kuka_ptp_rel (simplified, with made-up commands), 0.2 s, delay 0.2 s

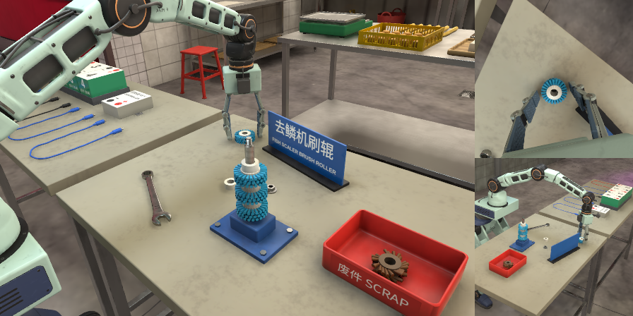R joints -3 59 4 52 -4 69 -43, 692 61 29, 0 0 -100, 76 -64 0, 74. Torso joints 272. Base. Camera 27 -593 468, 60 63 -49, 70 -72 -6

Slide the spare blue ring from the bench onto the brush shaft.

PTP_REL {A1 0.00, A2 0.02, A3 -0.01, A4 -0.11, A5 0.00, A6 0.16, A7 0.00}
GRIP(45.9)
